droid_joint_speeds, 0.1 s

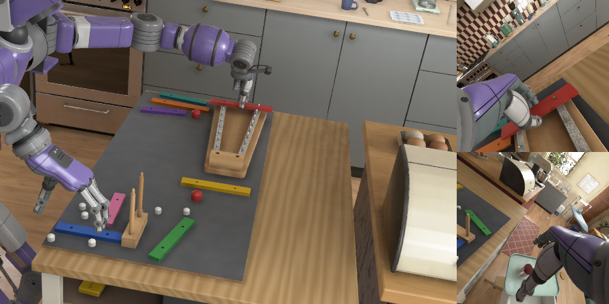R joints 21 70 46 120 78 -98 15, 388 -434 1097, 0 0 -100, 100 0 0, 96, tips 15 -12 123, 21 106 124, 4 106 125, -13 107 122. L joints 112 47 -90 48 53 -88 95, 599 529 938, -1 1 -100, 3 -100 -1, 23, tips 15 -25 125, 24 -62 126, 6 -63 126, -10 -43 57. Torso joints 420. Base. Camera 723 -1346 1767, -7 88 -48, 98 14 12

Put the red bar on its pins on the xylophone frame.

[0.00, 0.00, 0.00, 0.00, 0.00, 0.00, 0.00, 0.00, 0.000, 0.000, 0.000, 0.000, 0.000, 0.000, 0.000, 0.000, 0.000, 0.000, 0.000, 0.000, 0.00, 0.00, 0.00, 0.00, 0.00, 0.00, 0.00, 0.91, 0.002, 0.010, 0.005, 0.000, 0.000, 0.000, 0.000, 0.000, 0.000, 0.000, 0.000, 0.000, 0.000, 0.000, 0.000, 0.00]
